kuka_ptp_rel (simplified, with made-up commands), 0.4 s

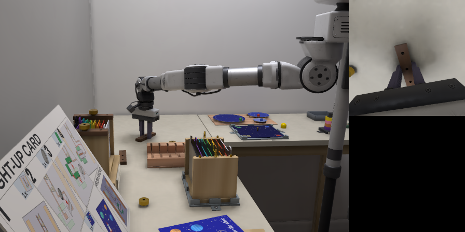R joints -2 86 101 52 87 78 57, 853 -280 13, 1 -1 -100, 95 -30 1, 25. Torso joints 654. Base. Camera 455 1110 454, 19 -95 -24, -98 -19 1

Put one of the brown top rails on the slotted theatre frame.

PTP_REL {A1 -0.85, A2 1.56, A3 -0.58, A4 1.65, A5 -0.60, A6 1.31, A7 -0.64}
GRIP(0.0)
